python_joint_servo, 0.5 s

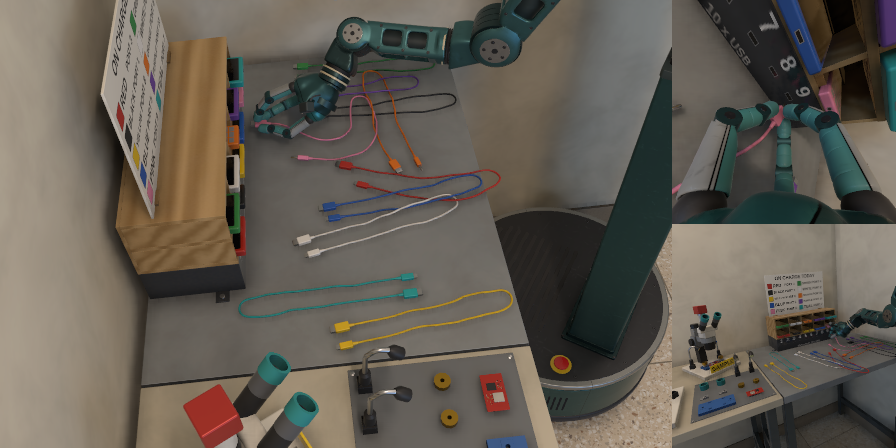R joints -17 20 70 50 -69 11, 597 280 48, 75 53 -41, 66 -59 46, 9, tips 0 -16 152, 6 4 152, -13 8 154. Torso joints 645. Base. Camera -121 1105 1058, 35 -51 -78, -86 -50 -6
arm.servo_j([-0.289, 0.341, 1.227, 0.865, -1.199, 0.186])
arm.gripper.move(0.009)
arm.move_thumb(0.000, -0.016, 0.152)
arm.move_index(0.006, 0.004, 0.152)
arm.move_middle(-0.013, 0.008, 0.154)
torso.move(0.645)
base.move(0.000, 0.000, 0.000)

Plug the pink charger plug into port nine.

arm.servo_j([-0.289, 0.340, 1.229, 0.864, -1.200, 0.188])
arm.gripper.move(0.000)
arm.move_thumb(0.000, -0.009, 0.150)
arm.move_index(0.011, 0.007, 0.152)
arm.move_middle(-0.003, 0.002, 0.148)
